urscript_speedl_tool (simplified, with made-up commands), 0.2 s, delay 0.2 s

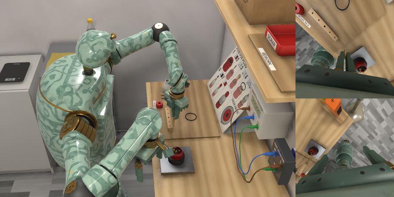R -10 904 758, 0 100 0, -55 0 -84, 110. L 109 1064 1194, -1 100 0, 64 1 -77, 7. Base. Camera 1216, -1 63 78, 100 2 0

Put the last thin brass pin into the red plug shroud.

right: speedl(in_tool([0.000, 0.000, 0.000, 0.00, 0.00, 0.00]), a=5)
right: rq_move(0)
left: speedl(in_tool([-0.125, 0.183, -0.032, 0.00, 0.00, 0.00]), a=5)
left: rq_move(255)
set_base([0.000, 0.000, 0.00])
